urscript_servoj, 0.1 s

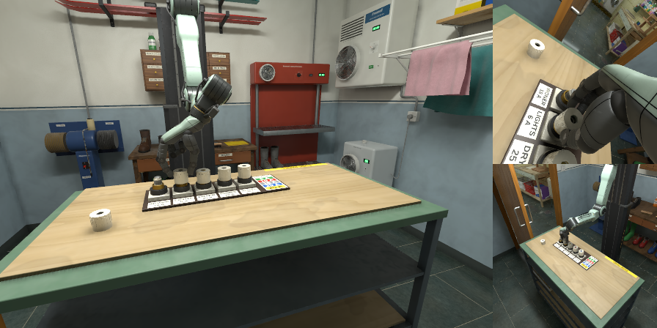R joints -3 12 89 -37 -108 96, 535 -97 96, 0 0 -100, -21 -98 0, 38, tips 20 27 149, 31 84 150, 8 84 150, -14 52 67. Torso joints 835. Base. Camera 1236 -121 300, -91 31 -27, 32 95 -2
servoj([-0.0587, 0.2057, 1.5524, -0.6544, -1.8826, 1.6707])
rq_move(171)
set_thumb([0.020, 0.027, 0.149])
set_index([0.031, 0.084, 0.150])
set_middle([0.008, 0.084, 0.150])
set_ring([-0.014, 0.052, 0.067])
set_torso([0.835])
set_base([0.000, 0.000, 0.0000])

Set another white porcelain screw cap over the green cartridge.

servoj([-0.0556, 0.1155, 1.6710, -0.6542, -1.7333, 1.4309])
rq_move(148)
set_thumb([0.020, 0.022, 0.149])
set_index([0.031, 0.089, 0.150])
set_middle([0.008, 0.090, 0.150])
set_ring([-0.014, 0.050, 0.072])
set_base([0.000, 0.000, -0.0001])
